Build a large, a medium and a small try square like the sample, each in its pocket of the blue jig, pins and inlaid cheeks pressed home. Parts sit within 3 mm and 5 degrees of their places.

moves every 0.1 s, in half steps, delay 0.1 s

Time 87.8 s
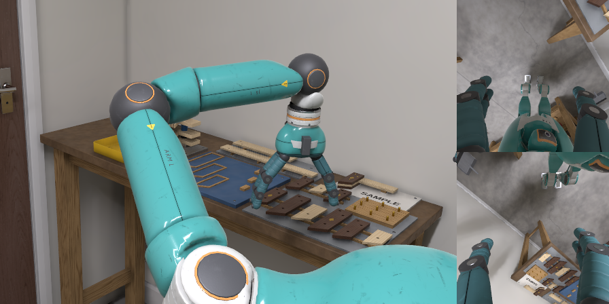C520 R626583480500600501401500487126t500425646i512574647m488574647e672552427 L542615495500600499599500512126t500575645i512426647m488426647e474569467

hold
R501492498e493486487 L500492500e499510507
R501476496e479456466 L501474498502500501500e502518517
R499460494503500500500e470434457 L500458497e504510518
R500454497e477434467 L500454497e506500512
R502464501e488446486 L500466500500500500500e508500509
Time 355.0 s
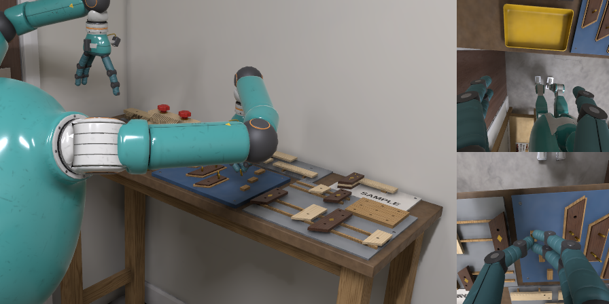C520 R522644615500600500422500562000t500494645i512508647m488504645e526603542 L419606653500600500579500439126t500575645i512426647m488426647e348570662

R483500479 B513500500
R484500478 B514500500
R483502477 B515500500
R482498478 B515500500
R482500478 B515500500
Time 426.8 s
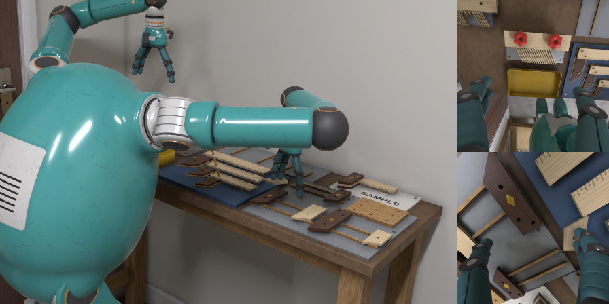C520 R554657619501600495470505595126t500424645i512574647m488575646e563596547 L452606697500600500579500439126t500575645i512426647m488426647e382570706

R493504512497536498500
R491504511497534498500
R490504510498532499500m500498501
R489504507497528500500
R491504505496522499500
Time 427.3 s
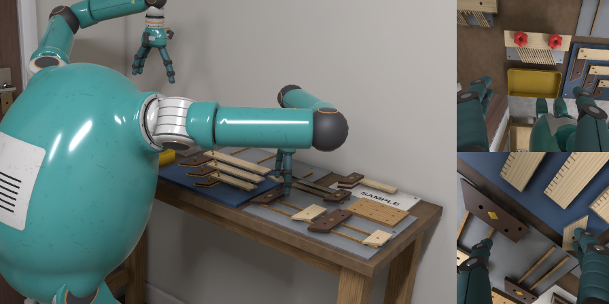C520 R551657622500600495500505600126t500424645i512574647m488574647e564598550 L452606697500600500579500439126t500575645i512426647m488426647e382570706

R495504504
R497504500497504500500
hold
hold
R500492500
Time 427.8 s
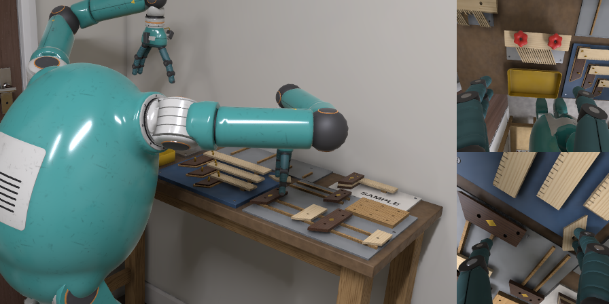C520 R550657622500600495508505600126t500424645i512574647m488574647e564598551 L452606697500600500579500439126t500575645i512426647m488426647e382570706

R500480500t500501500
R500470503t500506502i500496501m500496501
R501470506500500500500t500514504i500490503m500491503
R501484508t500503500i500497500m500499499
R501498511503500500500t500501499i500498499m500498499
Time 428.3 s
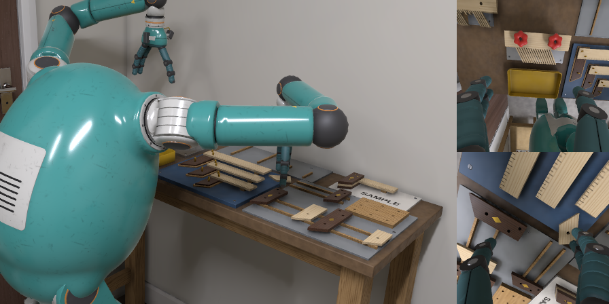C520 R550651623499600494508506600116t500434648i512567649m488567649e564596553 L452605697500600500579500439126t500575645i512426647m488426647e382570706

R502504514t500498497i500500498
R502504514t500505499i500495499m500495499
R502504514t500506500i500498500m500498500
R502506514503498500500t500513503i500490502m500490502
R502506514t500504500i500495500m500496500
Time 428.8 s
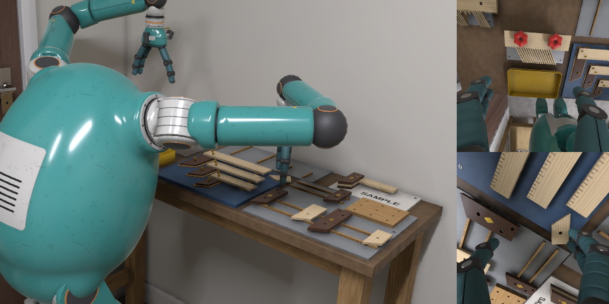C520 R551652627500600496507504600111t500436646i512565647m488565647e564598555 L452606697500600500579500439126t500575645i512426647m488426647e382570706

R500504513t500507499i500490499m500490499
R500504513503500500500t500504498i500492499m500493499
R502504514t500505499i500491499m500491499
R502504514t500505500i500496500m500496500
R502504514t500507500i500493500m500493500
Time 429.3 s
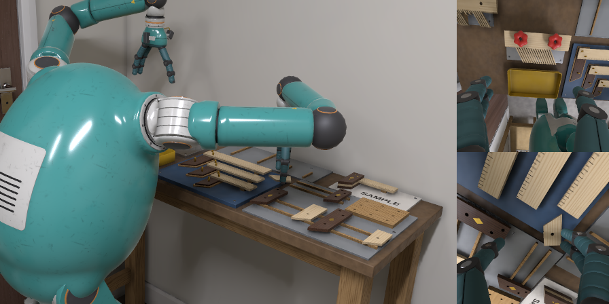C520 R551653631500600498507502600089t500446646i512552647m488552647e564599558 L452606697500600500579500439126t500575645i512426647m488426647e382570706

R500506513503500500500t500507500m500496500
R500506513t500508498i500492497m500492498e499498507
R502504514503500500500t500507496i500494498m500490493
R502504514t500507494i500492493m500492494
R500506513t500506492i500495493m500495493
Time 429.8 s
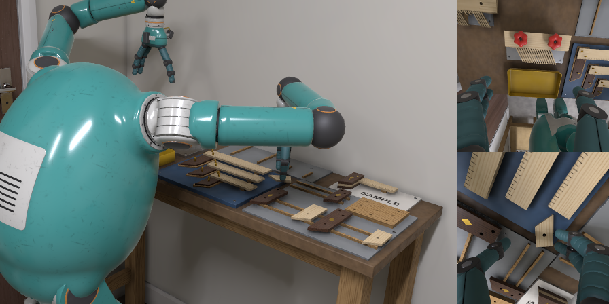C520 R552654635500600500507500600067t500457643i512542645m488541643e564600561 L452606697500600500579500439126t500575645i512426647m488426647e382569706

R502504514503498500500t500506491i500492488m500495492
R502504514t500509489i500496493
R500504513503500500500t500506493i500493493m500492493
R500504513t500507495m500496495
R500504513t500505498i500496497m500496496
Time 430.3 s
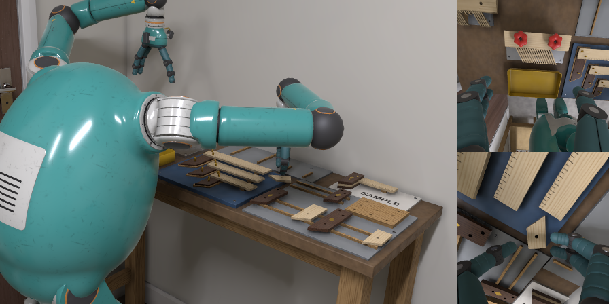C520 R552655638500600502506498600047t500468630i512532633m488532633e564601563 L453606697500600500579500439126t500575645i512426647m488426647e382569706

R501502508i500497499m500497499
Rt500501502i500498499m500498499
Rt500501504i500492498m500492498
Rt500500501i500498500m500498500
Rt500501499
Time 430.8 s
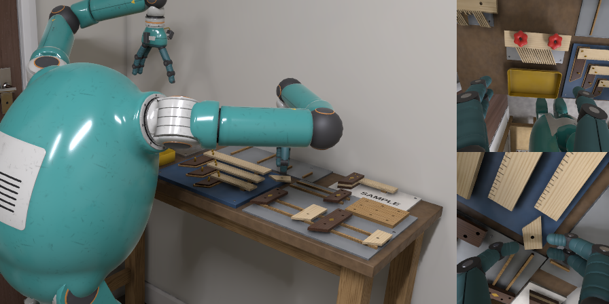C520 R552656640500600502506498600037t500472631i512526630m488526629e564602565 L453606697500600500579500439126t500575645i512426647m488426647e382569706

hold
hold
R498512499502498501500
R498524499502496501500
R498524499500496500500
R498520499
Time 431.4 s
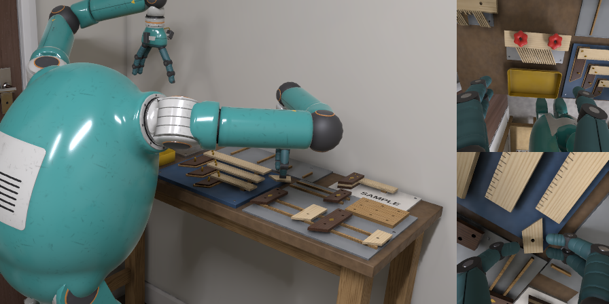C520 R552659640500600502504498600037t500473630i512527631m488527630e564603564 L453606697500600500579500439126t500575645i512426647m488426647e382569706

R497516500
R499514502
R500508500
hold
Rt500503500i500496500m500496500
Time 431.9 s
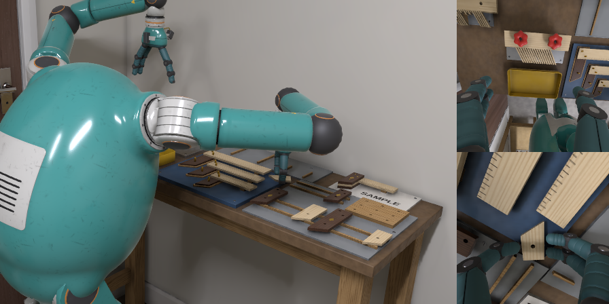C520 R551662640500600502504498600037t500473630i512527631m488527630e564605564 L453606697500600500579500439126t500575645i512426647m488426647e382569706

Rt500509500i500495500m500495500
Rt500506500i500495500
Rt500503500i500495500m500495500
Rt500498499i500499500m500499500
Rt500500498i500498499m500498499
hold
R500500500t500503499i500497499m500497499
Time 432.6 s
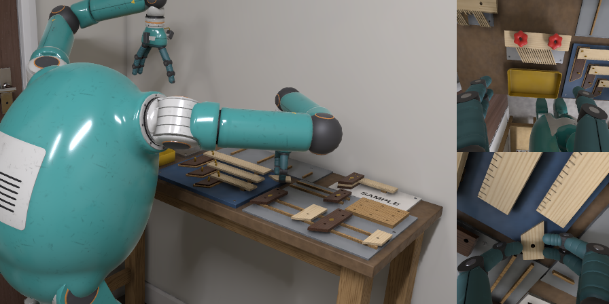C520 R551662640500600502504498600028t500476629i512522630m488522630e564605564 L453606697500600500579500439126t500575645i512426647m488426647e382569706

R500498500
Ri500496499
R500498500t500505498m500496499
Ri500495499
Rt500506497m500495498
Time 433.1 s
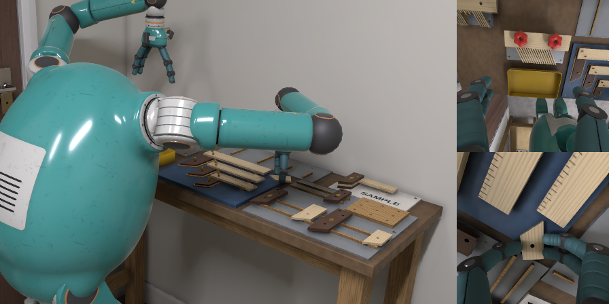C520 R551662640500600502504498600027t500476630i512521630m488521630e564604564 L453606697500600500579500439126t500575645i512426647m488426647e382569706

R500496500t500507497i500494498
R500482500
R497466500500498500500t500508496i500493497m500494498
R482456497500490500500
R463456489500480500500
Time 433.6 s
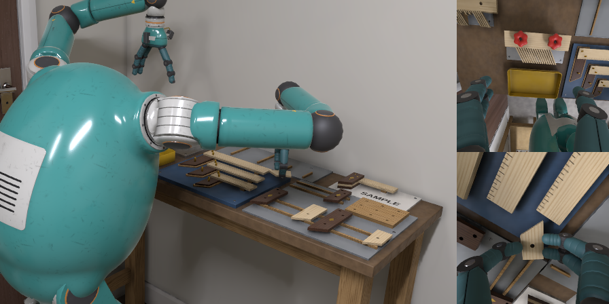C520 R551657639500600502502498600027t500476630i512521631m488521630e564603564 L453606697500600500579500439126t500575645i512426647m488426647e382569706

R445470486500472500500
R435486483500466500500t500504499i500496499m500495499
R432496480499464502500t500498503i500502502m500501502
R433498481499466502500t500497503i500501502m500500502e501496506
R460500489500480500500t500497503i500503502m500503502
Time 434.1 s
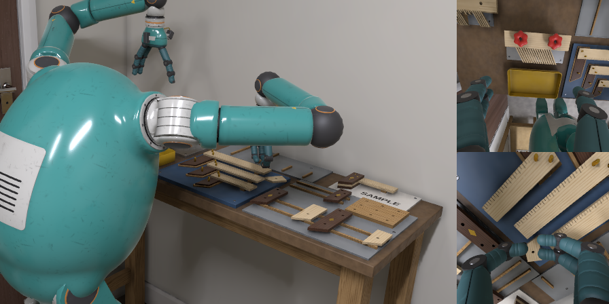C520 R533651634500600502470498595015t500483628i512515629m488515630e564600565 L453606697500600500579500439126t500575645i512426647m488426647e382570706

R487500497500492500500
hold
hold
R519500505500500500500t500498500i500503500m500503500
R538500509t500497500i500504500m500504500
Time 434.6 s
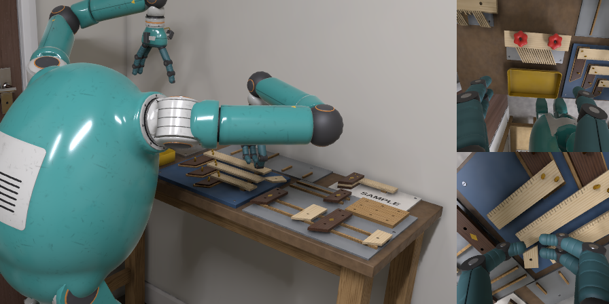C520 R531651634500600502467498594018t500481630i512517630m488517631e564600565 L453606697500600500579500439126t500575645i512426647m488426647e382570706

R553500510t500494500i500507500m500506500
R561502512t500497500i500503500m500503500
R565502515t500492501i500508500m500507500
R563502516500498500500t500497500i500503500m500503500
R556508513t500492501i500508500m500508500
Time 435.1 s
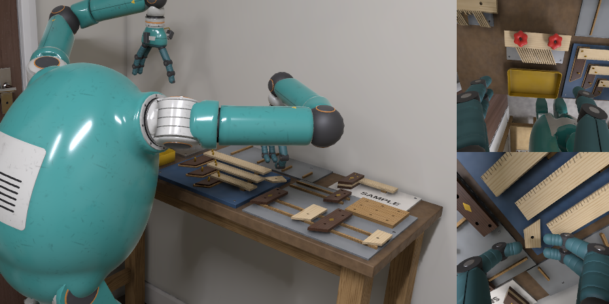C520 R547651638499600502467498594032t500475630i512524630m488524631e564600563 L453606697500600500579500439126t500575645i512426647m488426647e382570706

R545516510500500500500
R526520505t500495500
R506518502t500498499
hold
hold
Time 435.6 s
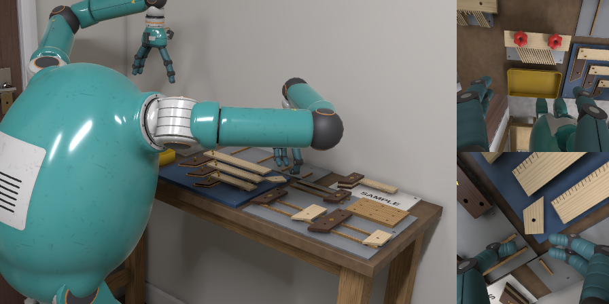C520 R555655640499600502466498594045t500468629i512531630m488530631e564602564 L453606697500600500579500439126t500575645i512426647m488426647e382570706

R500500500
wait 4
R500510500
R500522500
R500524500
R500520500
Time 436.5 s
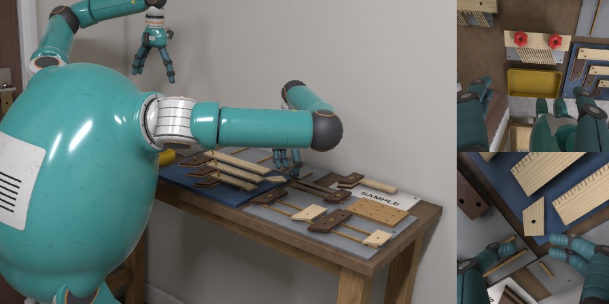C520 R555658640499600502466498594045t500468629i512531630m488530631e564603564 L453606697500600500579500439126t500575645i512426647m488426647e382570706

R500516500
R500512500
R501506496502504501500
R502502491500510500500
R501500488500520500500
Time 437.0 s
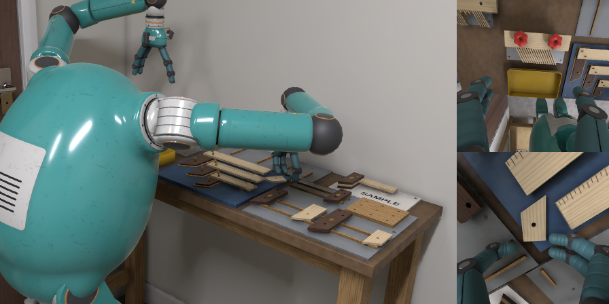C520 R555661639499600502467498594045t500468629i512531630m488530631e564605563 L453606697500600500579500439126t500575645i512426647m488426647e382570706

R503500487500528500500
R501498486500532500500
R499498484500536500500
R499500484498536499500e501490486
R498500486498534499500e500490490
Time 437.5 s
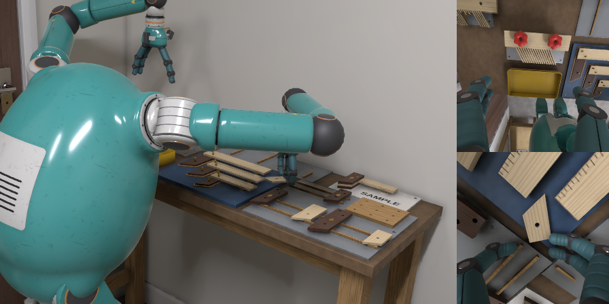C520 R555661636499600502493497600045t500468629i512531630m488530631e564604559 L453606697500600500579500439126t500575645i512426647m488426647e382570706

R497500488500532500500e500494487
R497500490500528500500
R498502493500518500500
R498500499500508500500
R499496502
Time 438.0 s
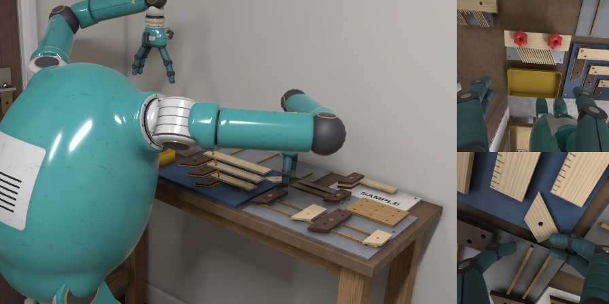C520 R555661632500600502521498598045t500468629i512531630m488530631e564602557 L452606697500600500579500439126t500575645i512426647m488426647e382570706

R500488503t500501500i500499500m500499500
R496478505
R489472507t500503500i500497500m500497500
R474476510t500505499m500497499
R462486513t500503500i500497500m500497500
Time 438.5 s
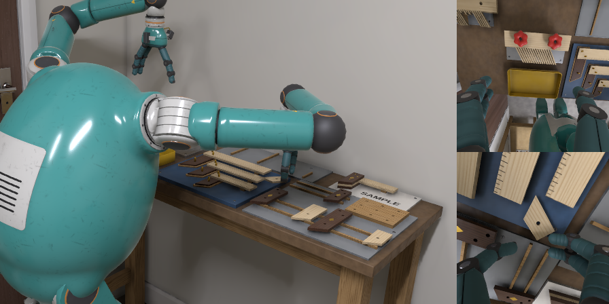C520 R554657633500600502521498598043t500469629i512530630m488530631e564601558 L453606697500600500579500439126t500575645i512426647m488426647e382570706

R470494510t500504499i500497499m500497499
R482498507t500508498i500493498m500493498
Rt500501500i500498500m500498500
Rt500498501i500501501m500501501
hold
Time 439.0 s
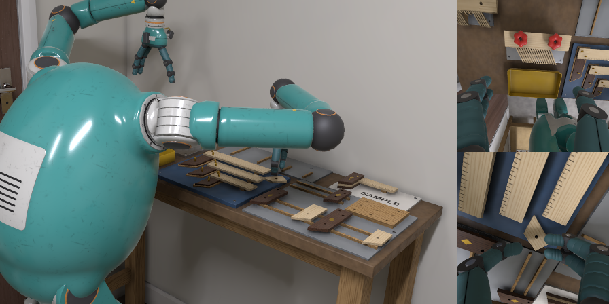C520 R547655636500600502521498598029t500477628i512524629m488523629e564601561 L453606697500600500579500439126t500575645i512426647m488426647e382570706

Rt500497501
hold
hold
hold
R506502502500492500500t500499500i500501500m500501500
R512504504498480499500t500498500i500502500m500502500
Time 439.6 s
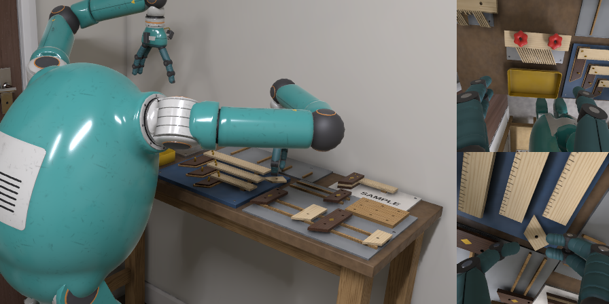C520 R547655636500600502520498598036t500472629i512526630m488526631e564601561 L453606697500600500579500439126t500575645i512426647m488426647e382570706

R515504507496474499500
R517504508496470499500t500498500i500502500m500503500
R518506506496468502500m500502500
R518508506496468502500t500498500i500502500m500502500
R518508506497468500500
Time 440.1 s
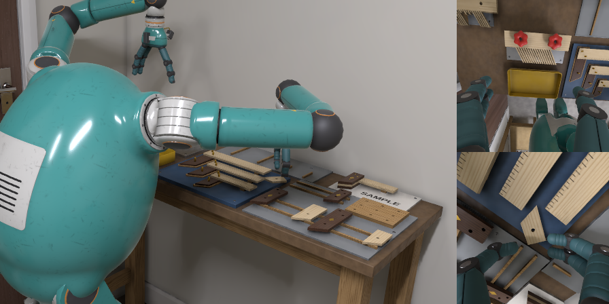C520 R552657638500600498490502600042t500470629i512529630m488529631e564603564 L453606697500600500579500439126t500575645i512426647m488426647e382570706

R518508506497470500500
R512514504497480500500
R506520502498490499500
R503520500
R501514498
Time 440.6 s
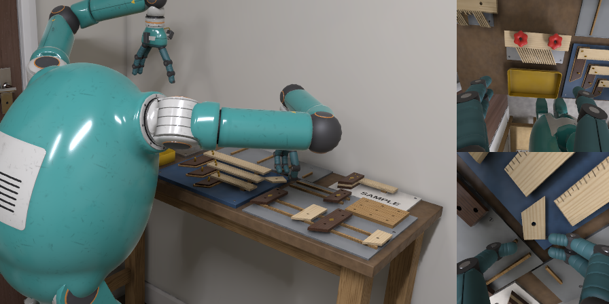C520 R555661638501600496474504597043t500469629i512530630m488530631e564605566 L453606697500600500579500439126t500575645i512426647m488426647e382570706

R500506497500504500500
R499502494500510500500
R501500488500520500500
R503500487500528500500e501490488
R501500486500534500500
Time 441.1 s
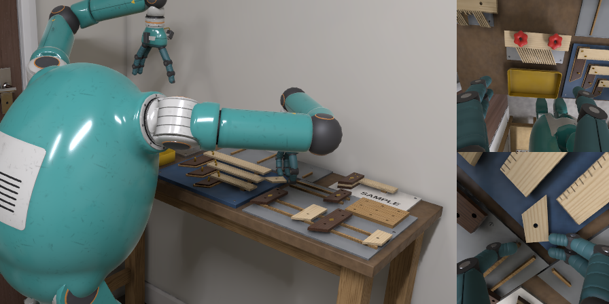C520 R556662636500600496488504599043t500469629i512530630m488530631e564604564 L453606697500600500579500439126t500575645i512426647m488426647e382570706

R498498486500536500500
R497498488498534499500
R497500488498530499500
R497502490500524500500
R498500493500516500500
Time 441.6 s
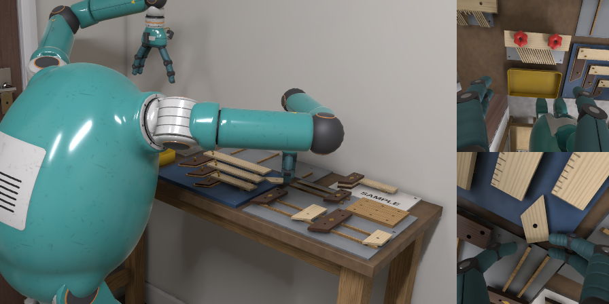C520 R555662633499600496518504598043t500469629i512530630m488530631e564603560 L452606697500600500579500439126t500575645i512426647m488426647e382570706

R500500497500508500500
R500498500
R500494503
R500488503
R498478503
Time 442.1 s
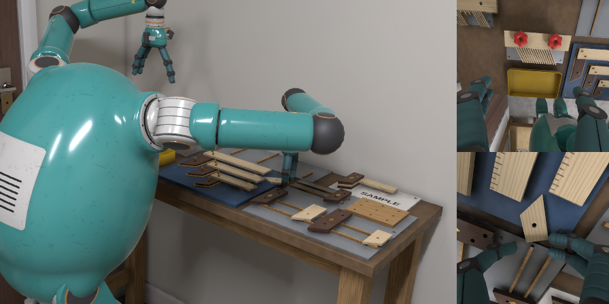C520 R555661633499600496522504598043t500469629i512530630m488530631e564603560 L453606697500600500579500439126t500575645i512426647m488426647e382570706

R492468504503500500500t500503500i500497500m500497500
R475474509507500498500t500505499i500497499m500497499
R463488512510500497500t500503500i500497500m500497500
R467496510t500503499i500498499m500498499
R481498505503500500500t500507497i500494498m500494498
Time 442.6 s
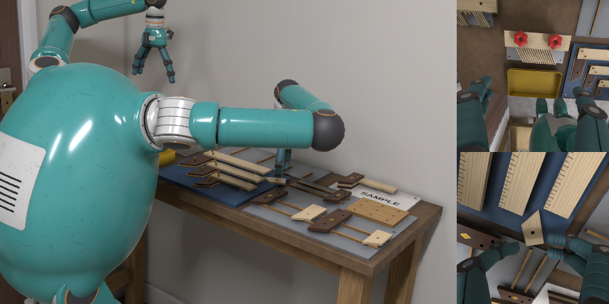C520 R549655635500600501522499598037t500473629i512527630m488527630e564601560 L452606697500600500579500439126t500575645i512426647m488426647e382570706

R492500504t500501500i500498500m500498500
Rt500504499i500495499m500495499
R500500500t500496502i500502501m500502501
Ri500502501
hold
R500500500i500502501m500502501
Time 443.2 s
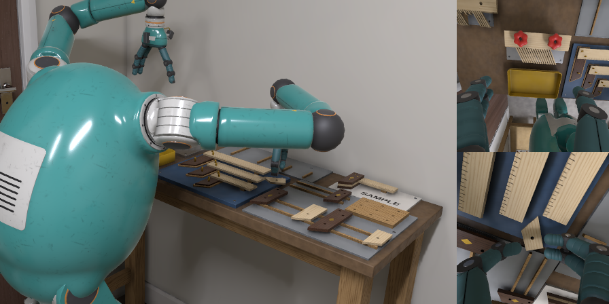C520 R547655635500600502521498598034t500474629i512525630m488525630e564602561 L453606697500600500579500439126t500575645i512426647m488426647e382570706

hold
hold
R500512500500490500500
R500524497500482500500
R500526497502484501500
R500522497502488501500
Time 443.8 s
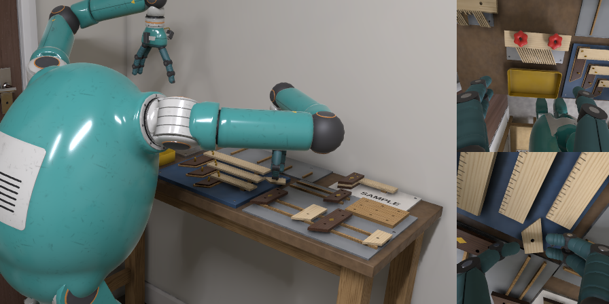C520 R547659635500600502512498599036t500473629i512526631m488526631e564603560 L453606697500600500579500439126t500575645i512426647m488426647e382570706

R501518498500492500500
R500516500
hold
hold
Rt500505500i500496500m500496500
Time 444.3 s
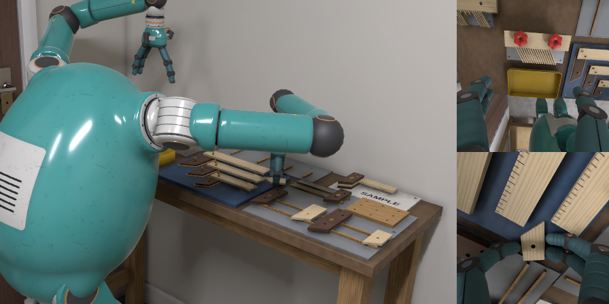C520 R547662635500600502509498600036t500473629i512526631m488526631e564605560 L453606697500600500579500439126t500575645i512426647m488426647e382570706

Rt500506500i500495500m500495500
Ri500495500m500495500
Rt500503500i500495500m500495500
Rt500499499i500499499m500499499
Rt500501498i500499499m500498499
hold
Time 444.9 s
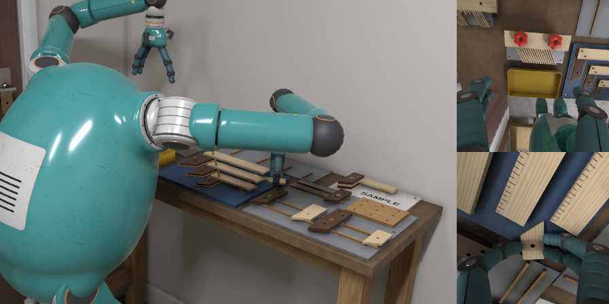C520 R547662635500600502509498600028t500476629i512522630m488522631e564604560 L452606697500600500579500439126t500575645i512426647m488426647e382570706

R500500500t500503499i500498500m500497500
hold
R500498500
Rt500504499i500497499m500497499
Rt500505499i500496499m500496499
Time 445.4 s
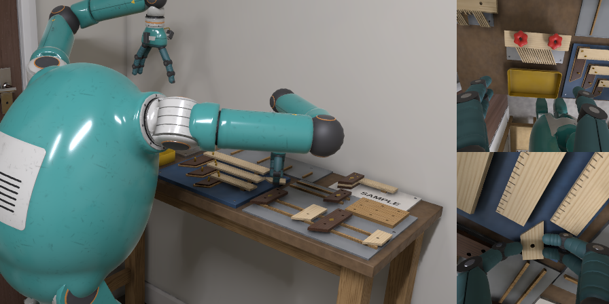C520 R547662635500600502509498600027t500476629i512521631m488521631e564604560 L452606697500600500579500439126t500575645i512426647m488426647e382570706

Rt500506498m500496498
Ri500495498m500495498
hold
R500498500t500507497i500494498m500494498
R500494500t500508496
R500492500
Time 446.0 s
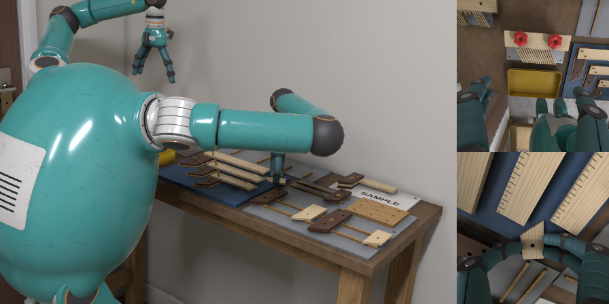C520 R547661635500600502509498600027t500477630i512521631m488521631e564604560 L453606697500600500579500439126t500575645i512426647m488426647e382570706

R500490500t500509496i500493497m500493497
R500490500
hold
hold
hold
R499482502
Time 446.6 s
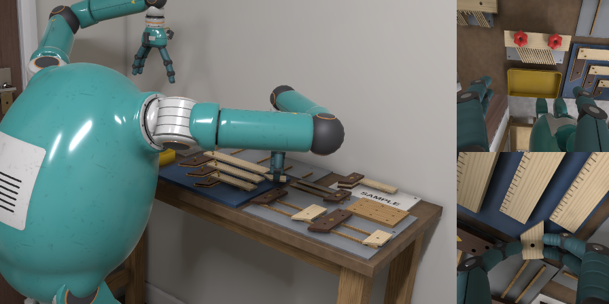C520 R547660635500600502509498600027t500477630i512521631m488521631e564603560 L453606697500600500579500439126t500575645i512426647m488426647e382570706

R493466499500496500500
R478464496500486500500e501478498
R461474492500476500500
R447484490500470500500
R441494488500466500500
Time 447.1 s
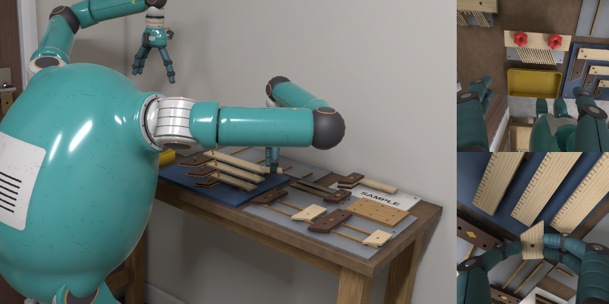C520 R541652634500600502496498600027t500477630i512521631m488521631e564600561 L453606697500600500579500439126t500575645i512426647m488426647e382570706

R439498488499464502500
R439500488500462503500
R439500488502462501500
R439500488500464500500
R439500488499464502500
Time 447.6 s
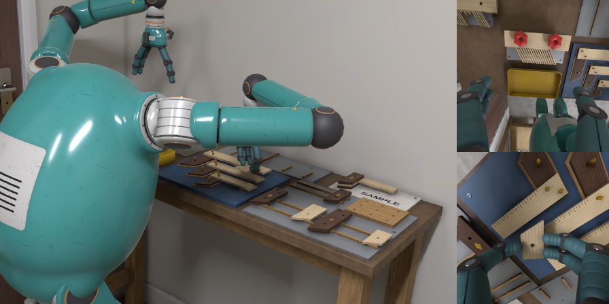C520 R526652630499600503465497593027t500477630i512521631m488521631e564601564 L453606697500600500579500439126t500575645i512426647m488426647e382570706

R439500488500464503500
R440500489502464501500
R441500488500464500500
R441500488500466500500
R445500490500468503500
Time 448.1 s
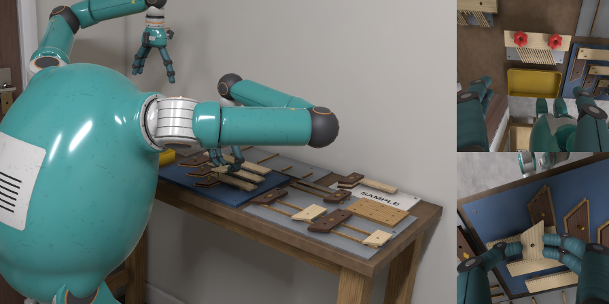C520 R509652627499600502435497576027t500477630i512521631m488521631e563603573 L453606697500600500579500439126t500575645i512426647m488426647e382570706

R461508492500476503500
R476514494500486500500
R488514496500494500500
R496510499
hold
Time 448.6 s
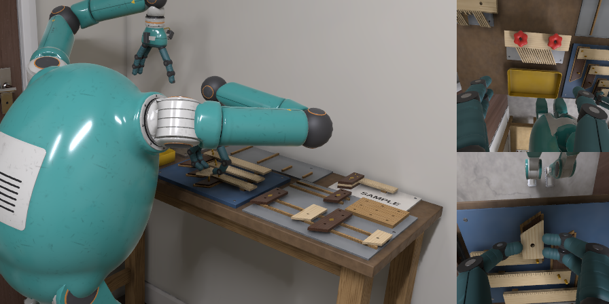C520 R499655624498600502421497562027t500477630i512521631m488521631e561607580 L453606697500600500579500439126t500575645i512426647m488426647e382570706

R502502501500500500500
hold
hold
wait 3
R498502499502500497500
R498504499505500496500
